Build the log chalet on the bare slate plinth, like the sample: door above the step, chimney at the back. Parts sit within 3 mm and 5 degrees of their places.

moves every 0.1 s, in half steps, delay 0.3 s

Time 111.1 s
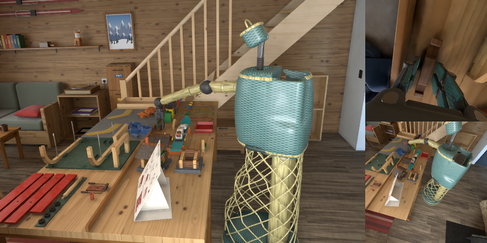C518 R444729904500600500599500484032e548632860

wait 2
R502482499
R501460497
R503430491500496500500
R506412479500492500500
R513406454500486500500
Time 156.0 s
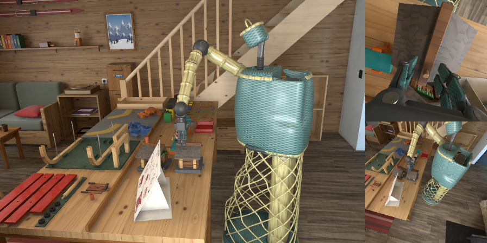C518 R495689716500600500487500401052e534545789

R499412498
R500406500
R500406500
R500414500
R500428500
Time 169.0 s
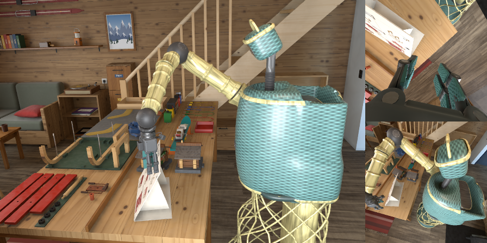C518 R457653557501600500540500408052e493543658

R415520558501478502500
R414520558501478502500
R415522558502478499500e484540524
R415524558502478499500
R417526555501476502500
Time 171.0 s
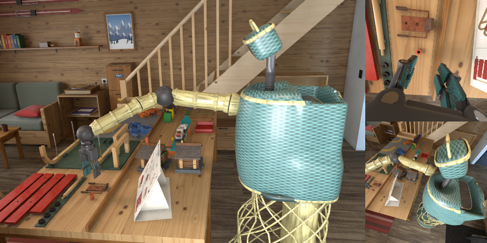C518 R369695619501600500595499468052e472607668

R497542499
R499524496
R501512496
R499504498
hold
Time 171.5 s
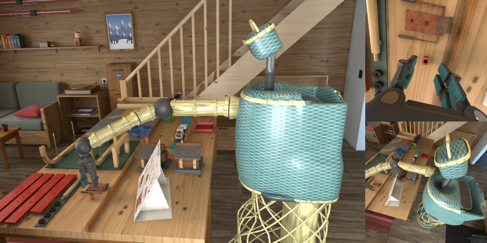C518 R365712622500600500596500473052e471619663

hold
hold
hold
R502498499
hold
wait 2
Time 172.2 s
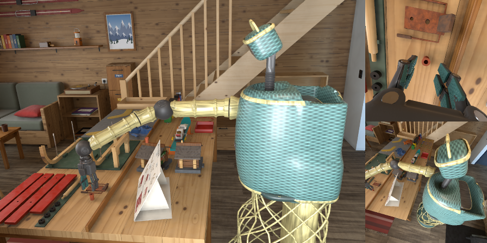C518 R365713621500600501596501473052e471619663

R501510502
R499524504
R499540504
R499550504
R499548504
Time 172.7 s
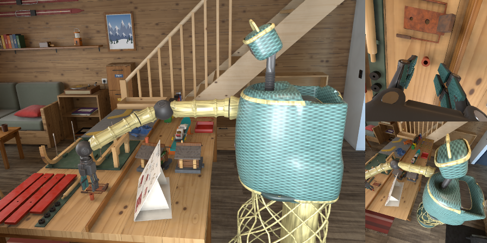C518 R365715622500600500596501473052e471620663

R500538500
R501526497500500500500
R501516497
hold
hold
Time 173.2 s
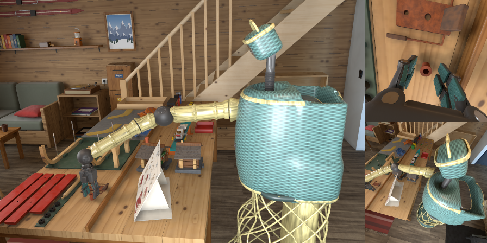C518 R365727623500600500596500473052e471629660

R501500502500500500461
R500500500
hold
hold
hold
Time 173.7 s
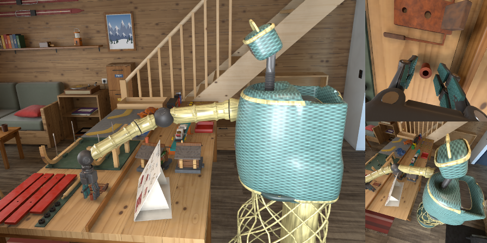C518 R365728623500600500596500473042e471629660

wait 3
R500482500
R501462502
R506438506e500446525
R514422510
R525414528
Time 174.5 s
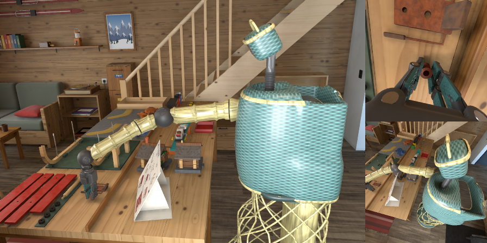C518 R364725623500600500596500473022e471627661

R540416542
R550426553
R558434559
R565444566
R565452568
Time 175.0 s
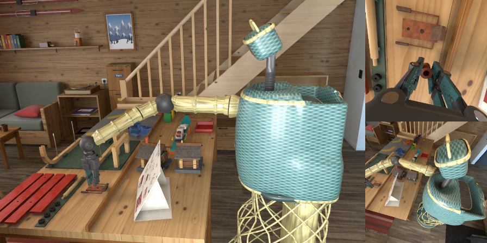C518 R370707628499600501596501473022e473610675

R568460569
R571462572
R571466572
R571470572
R573474573
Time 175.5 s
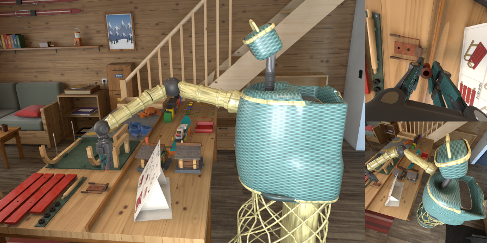C518 R390691647499600500596501473022e488590706

R573474573
R573476573
R575478573
R575480573
R577480572
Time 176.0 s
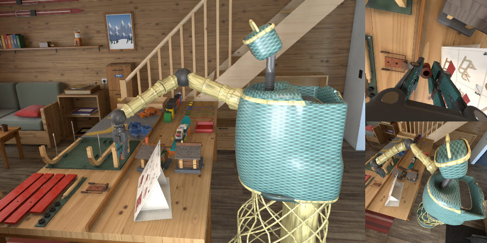C518 R410683667499600500596501473022e507582728

R577482572
R578482570
R582482567
R583482564
R586482561
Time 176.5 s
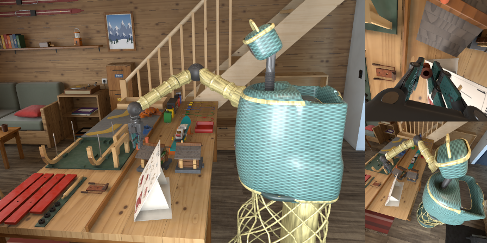C518 R429679685499600500596501473022e525580743

R589482556
R593482549
R597484543
R597486537501500497500
R600490532
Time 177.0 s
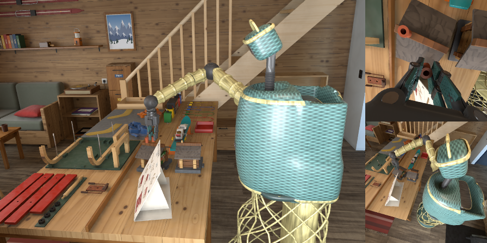C518 R455673703499600499596501473022e558585762

R602494531
R600496532
R591502528
R574508523
R544520513
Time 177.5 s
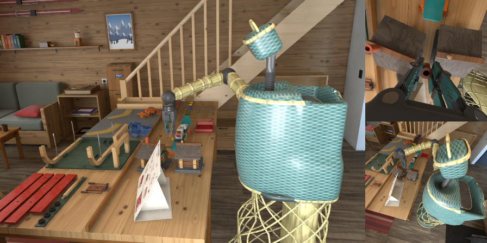C518 R482671712499600500596501474022e589601772

R518528505
R503524501
R500514500
R502506499
hold
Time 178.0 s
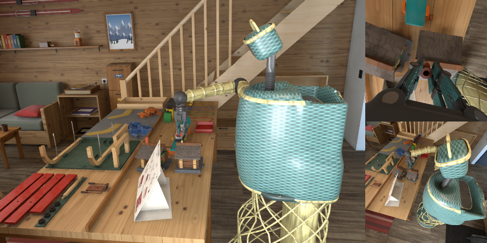C518 R495675716500600500596500474022e600613773

R499500498
hold
hold
hold
R501502496
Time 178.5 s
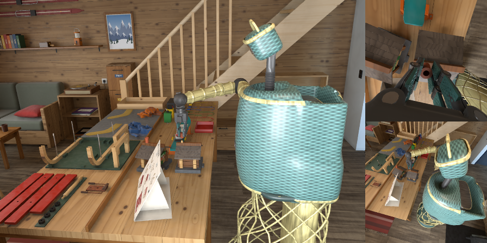C518 R495677716500600500596500473022e600613773

R499504490
R496506489
R497506490
R500504494
R501502496
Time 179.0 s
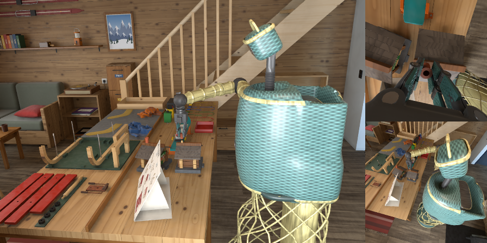C518 R495678715500600500596500473022e599612773

hold
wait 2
R499500498
R501502497
R501504497
R501506497
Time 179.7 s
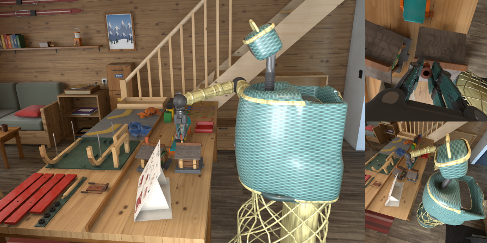C518 R495679714500600500596500473022e598612773

R499508498499500498500
R499512498
R499518498
R502520499
R502518499
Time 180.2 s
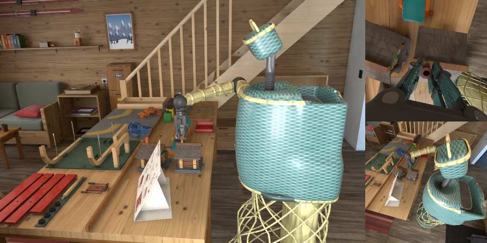C518 R495680714501600500596499473022e598611773

R499512498
hold
hold
R499502498500500500530
hold
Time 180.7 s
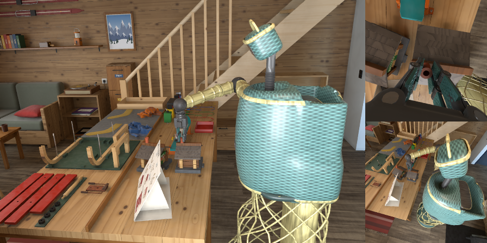C518 R495685714501600499596499473022e597611773

hold
hold
hold
hold
R500484500501500502518
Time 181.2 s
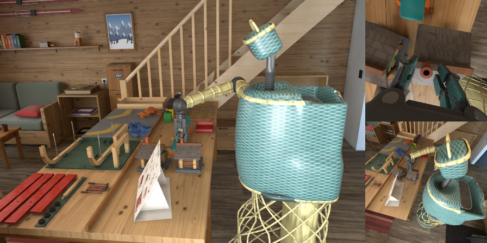C518 R495685714501600499596499473052e597611773

R502470499
R503452497
R505438494
R515434487
R527438479
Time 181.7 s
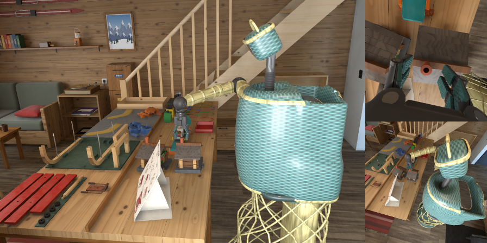C518 R495679714500600500596500473070e599612773

R529448480
R522458485
R513472488499502498500
R506482492
R503492497
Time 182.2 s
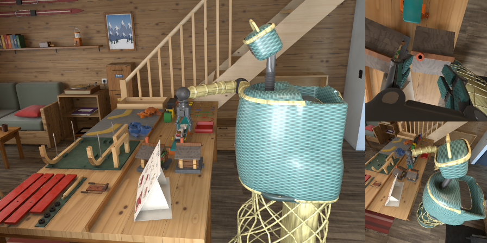C518 R501664710499600500596500474070e602613773

hold
hold
hold
hold
R501498497
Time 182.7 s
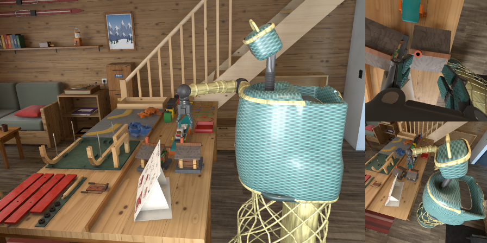C518 R502661709500600500596500473070e602614773

hold
hold
hold
hold
hold
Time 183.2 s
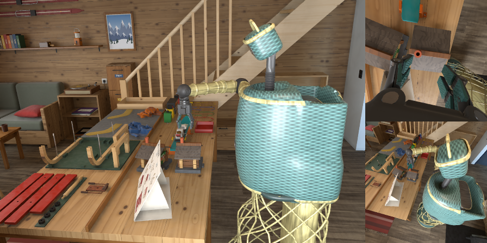C518 R502661709500600500596500473070e602614773

done
